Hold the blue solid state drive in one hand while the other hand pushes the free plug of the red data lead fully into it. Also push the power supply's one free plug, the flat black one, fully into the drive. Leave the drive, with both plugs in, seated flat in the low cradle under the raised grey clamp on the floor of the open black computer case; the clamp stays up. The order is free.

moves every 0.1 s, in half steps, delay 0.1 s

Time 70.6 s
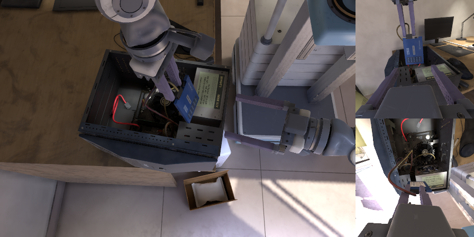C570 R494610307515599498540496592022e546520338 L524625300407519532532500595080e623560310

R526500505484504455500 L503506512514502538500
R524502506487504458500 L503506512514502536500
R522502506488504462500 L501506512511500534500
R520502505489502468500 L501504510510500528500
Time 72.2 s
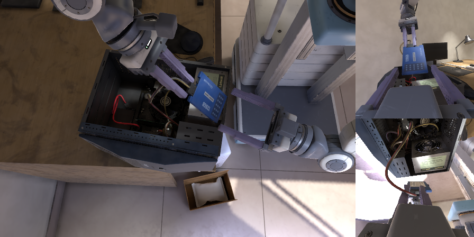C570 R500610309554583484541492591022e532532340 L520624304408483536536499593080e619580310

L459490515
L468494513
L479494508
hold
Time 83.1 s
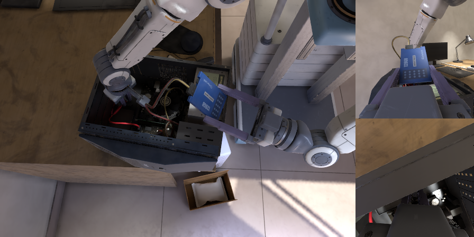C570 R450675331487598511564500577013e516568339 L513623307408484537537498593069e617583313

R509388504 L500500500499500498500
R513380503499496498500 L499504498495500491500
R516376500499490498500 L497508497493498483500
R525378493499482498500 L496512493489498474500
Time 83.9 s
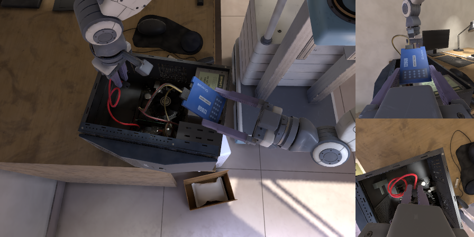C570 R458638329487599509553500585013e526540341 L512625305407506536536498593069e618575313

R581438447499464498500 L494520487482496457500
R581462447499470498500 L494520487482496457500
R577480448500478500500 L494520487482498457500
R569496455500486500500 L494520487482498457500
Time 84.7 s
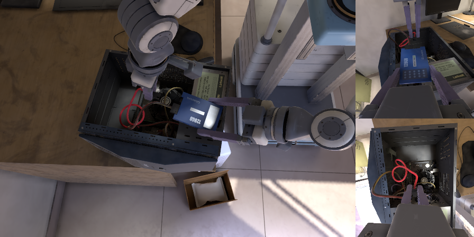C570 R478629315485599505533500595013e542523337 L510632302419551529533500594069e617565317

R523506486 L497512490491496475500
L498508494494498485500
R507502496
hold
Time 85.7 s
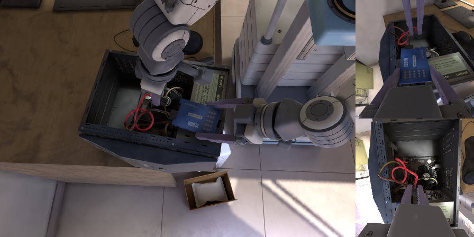C570 R483630312486599505532500595013e544522335 L509634300428565524532500595069e615568318

R523512494502498506500
R523510494
R521506494
R515504496501500502500
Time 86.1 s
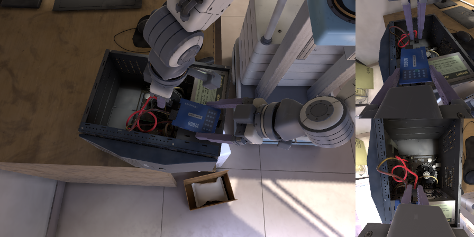C570 R486632311483598506531500595013e546521334 L509634300428565524532500595069e615568318

R514504496
hold
hold
hold
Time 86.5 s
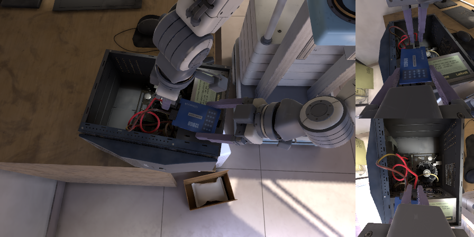C570 R488632311482598506531500595013e547520334 L509634300428565524532500595069e615568318

hold
hold
R502500501
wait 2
R504500499
R506500498
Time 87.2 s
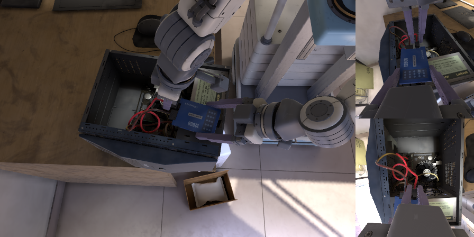C570 R489633311482598506531500595013e547520334 L509634300428565524532500595069e615568318

hold
R506498498
R506498498
hold
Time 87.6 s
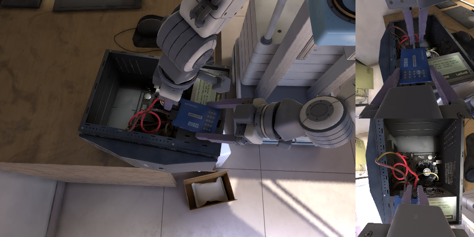C570 R489633310482598506531500595013e547520334 L509634300428565524532500595069e615568318

R504500499
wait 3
R502500499
R503500497
R505500497
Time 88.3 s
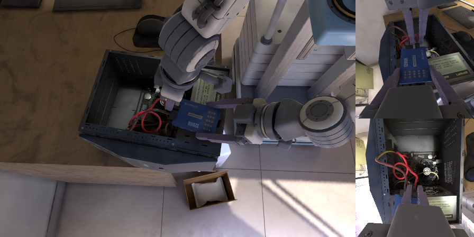C570 R490633310482598506531500595013e548520333 L509634300428565524532500595069e615568318

hold
R506498498
R506498498
hold
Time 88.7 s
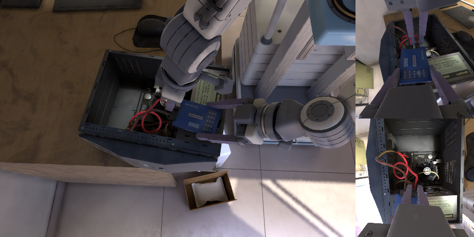C570 R490633310482598506531500595013e548520333 L509634300428565524532500595069e615567318

R506500498
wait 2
R506500498
R508500498
R510500497
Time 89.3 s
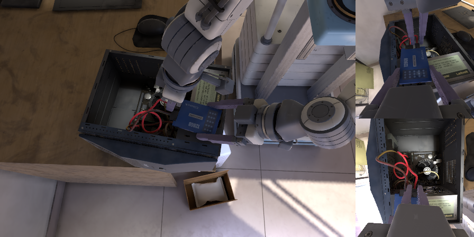C570 R491633310481598506531500595013e548520333 L509634300428565524532500595069e616567318

hold
hold
hold
R510500497
R512500497
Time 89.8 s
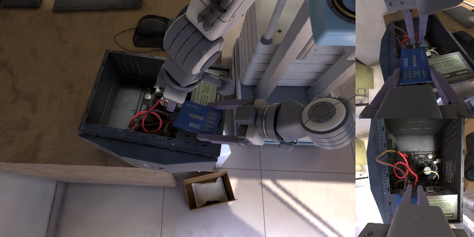C570 R491633310481598506531500595013e549519333 L510634300428565524532500595069e616567318

hold
R512500497
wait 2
R506500500
R501500502
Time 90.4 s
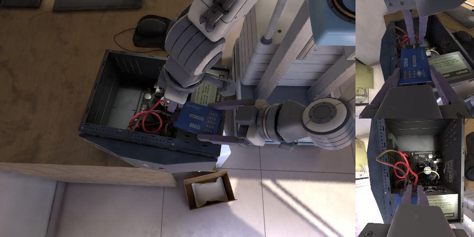C570 R491633309481598506531500595013e549519333 L510634299428565524532500595069e616567318

R497500505
R493500506
R493500504 L495500505500500500500
R493500504
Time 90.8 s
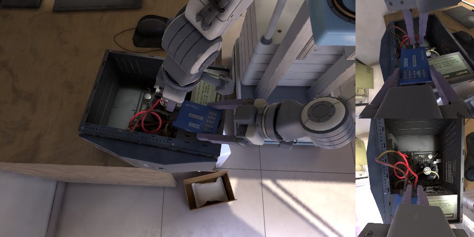C570 R490633310482598506531500595013e548520333 L509634300428565524532500595069e616567318

hold
hold
hold
hold
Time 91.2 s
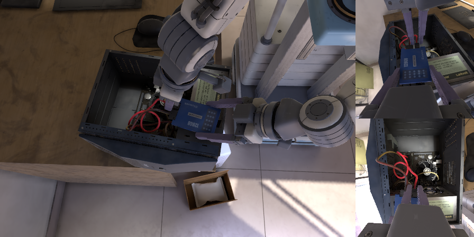C570 R490633310482598506531500595013e548520333 L509634300428565524532500595069e615568318

R502500499
R504500499
R506500498
R505498497
R507498496
R507498496
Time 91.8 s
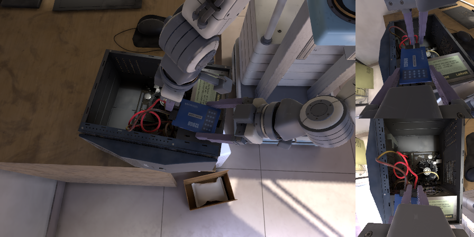C570 R490633310482598506531500595013e548520333 L509634300428565524532500595069e615568318

R509500495
R510500497
R510500497
hold
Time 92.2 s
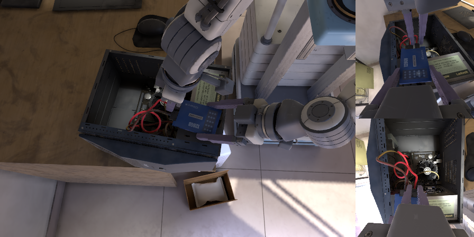C570 R490633310481598506531500595013e548520333 L509634300428565524531500595069e616567318

hold
hold
R508500500499502498500
R508500500499506498500
R508500500499508498500
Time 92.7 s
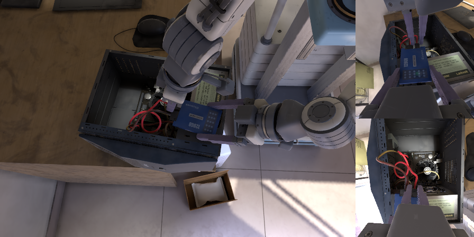C570 R491633309481598506531500595013e548520333 L510634300428565524532500595069e616567318

R508500500499508496500
R508500500499508496500
R510500499
R510500499499506498500
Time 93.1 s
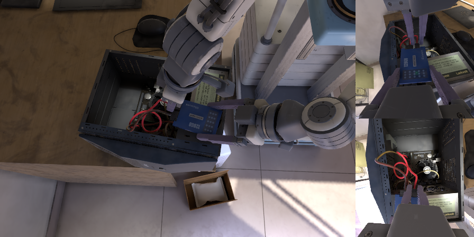C570 R491633310481598507535500594013e548520333 L510634300428565524532500595069e616567318

R512500497 L495500505
hold
hold
hold
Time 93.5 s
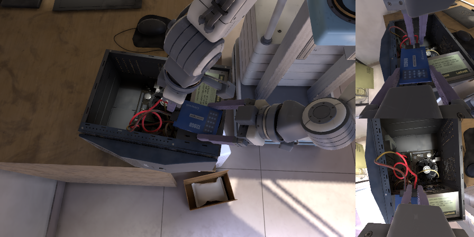C570 R491633309481598507537500593013e549520333 L510634300428565524532500595069e616567318

R504500501499500496500
R501500504499498496500
R495500505499496496500
R493500506
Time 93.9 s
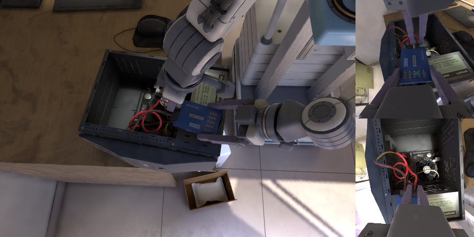C570 R491633310482598507537500593013e549520333 L510634300428565524532500595069e616567318

R495500503499496498500
hold
hold
hold
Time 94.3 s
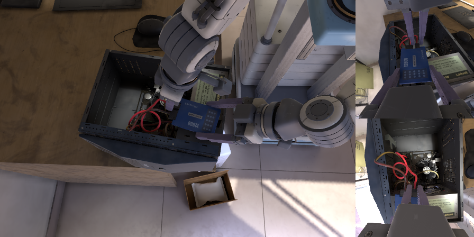C570 R490633310483598506535500594013e548520333 L509634300428565524532500595069e615568318

hold
R500498500500500500510
R500498500500500500505
hold
R500500500
R500500500500498500500
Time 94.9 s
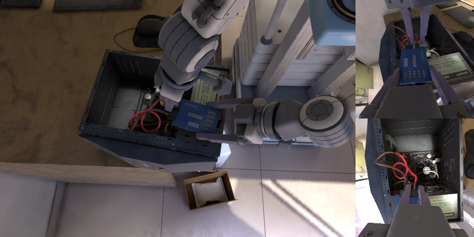C570 R490632310483598506535500594018e548520333 L509634300428565524532500595069e615568318

R500502500500496500500
R498502501500494500500
R498504501501492502500
hold
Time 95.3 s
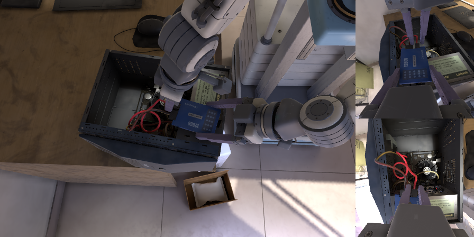C570 R490633310482598506533500594018e548520333 L509634300428565524531500595069e615568318

hold
R500500500500498500500
hold
hold
hold
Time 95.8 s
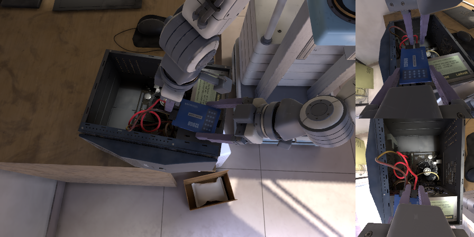C570 R490633310482598506531500595018e548520333 L509634300428565524532500595069e615568318

R500502500
hold
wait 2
R500500500500500500482
hold
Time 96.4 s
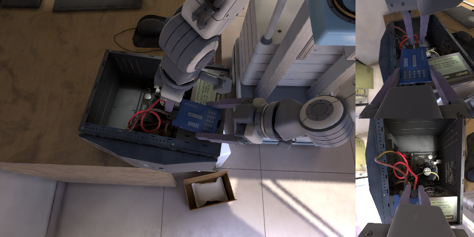C570 R490633310482598506531500595018e547520333 L509634300428565524532500595069e615568318

hold
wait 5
L500498500500500500511
hold
hold
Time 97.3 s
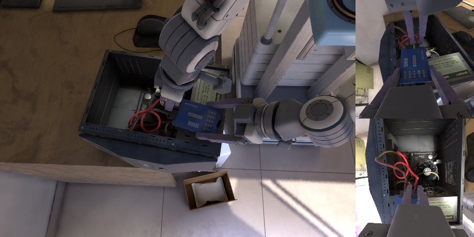C570 R490633310482598506531500595013e547520333 L509634300428565524532500595071e615568318

hold
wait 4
L510492497
L521482494
L536466488499500498500
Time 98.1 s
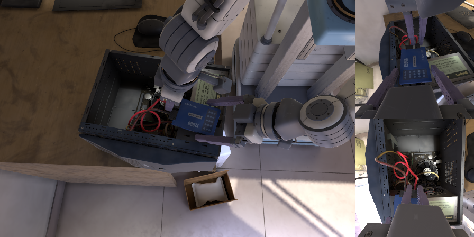C570 R490633310482598506531500595013e547520333 L509634300428565524532500595080e615567318

R498500501 L548454485499500496500
R492500502 L555444481497500490500
R483500507 L561440479496500485500
R469498515499502498500 L563436479494500479500
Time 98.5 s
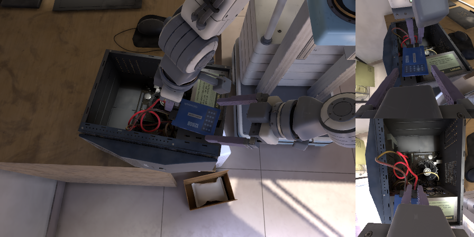C570 R489633310482598506531500595013e547520333 L516628298429566524532500595080e619557318

R454500523499504498500 L563436481494500477500
R439502535 L559438480491500475500
R429504544500504500500 L555442481492500477500
R424510558501506502500 L546452486493500481500
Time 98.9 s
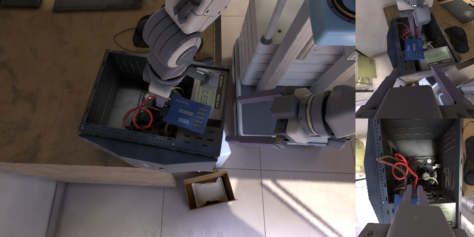C570 R483633313483598506532500595013e544523335 L525618295437575521531500595080e624546318

R423514568501506504500 L534464489496500485500
R425524576503506505500 L523478494497500490500
R426530578504508507500
R428540577505508511500
